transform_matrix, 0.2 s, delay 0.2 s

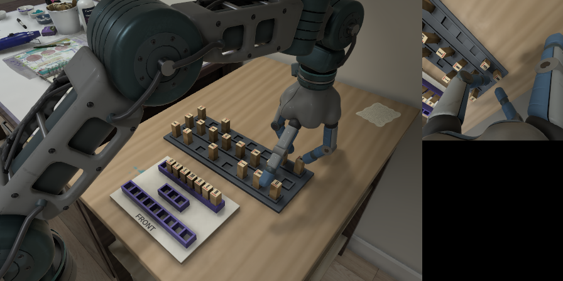R 682 -211 79, -1 1 -100, 2 -100 -1, 21, tips 0 -20 157, 124 0 138, 0 20 158, -124 0 138. Base. Camera 236 -398 499, 54 53 -65, 68 -73 -3
matrix: 1.000 0.022 -0.010 0.682 0.022 -1.000 0.005 -0.211 -0.009 -0.005 -1.000 0.079; gripper: 0.021; thumb: 0.000 -0.020 0.157; index: 0.124 0.000 0.138; middle: 0.000 0.020 0.158; ring: -0.124 0.000 0.138
base: 0.000 0.000 0.000

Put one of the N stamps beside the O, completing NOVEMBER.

matrix: 1.000 0.006 0.003 0.687 0.006 -1.000 0.002 -0.213 0.003 -0.002 -1.000 0.074; thumb: 0.000 -0.019 0.157; index: 0.123 0.000 0.138; middle: 0.000 0.019 0.157; ring: -0.123 0.000 0.139
